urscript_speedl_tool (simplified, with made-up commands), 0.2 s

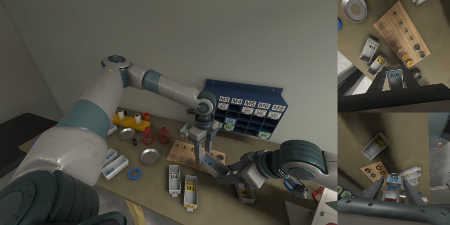R 216 484 293, -32 86 39, -77 0 -63, 68. L 149 491 376, 9 99 -11, 77 0 63, 51. Base. Head 38 34. Camera 629, 0 56 83, 100 0 0

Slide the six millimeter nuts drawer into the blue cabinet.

right: speedl(in_tool([0.006, 0.000, 0.009, 0.00, 0.00, 0.00]), a=5)
right: rq_move(120)
left: speedl(in_tool([0.000, 0.000, 0.000, 0.00, 0.00, 0.00]), a=5)
left: rq_move(175)
set_base([0.000, 0.000, 0.00])
set_head([0.00, 0.00])
